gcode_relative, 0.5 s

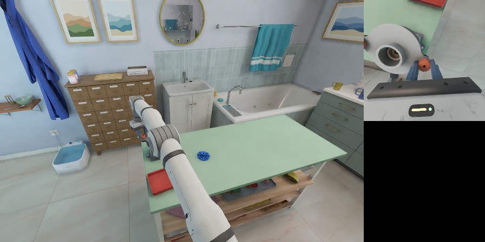R 783 207 997, -1 0 -100, -49 87 1, 28. Camera 11 131 1598, 81 -17 -55, -21 -98 0

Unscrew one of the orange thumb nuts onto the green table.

G91 G1 X-0.9 Y0.1 Z0.0 A0.2 B-0.4 C57.1 S0.0
